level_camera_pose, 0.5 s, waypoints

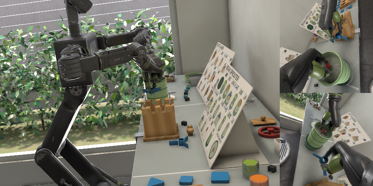R 4 420 1628, 0 100 1, 56 0 83, 13, tips 15 26 124, 15 63 126, 7 45 63, -10 43 56, -22 42 51. L 25 421 1780, -1 100 0, -60 -1 80, 9, tips 16 -31 124, 16 -64 125, 6 -45 63, -10 -43 56, -22 -42 51. Base. Camera 583, -3 26 97, 99 13 0
R501605657500600501556500583013t500500500i500500500m500500500r500500500l500500500 L506605695499600500440499580009t500500500i500500500m500500500r500500500l500500500 B500500500

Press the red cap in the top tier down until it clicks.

R501605657500600501556500583000t501513497i502487496 L506600694499600500440499580016t499506500i500495500m500502510r500502506l501502506
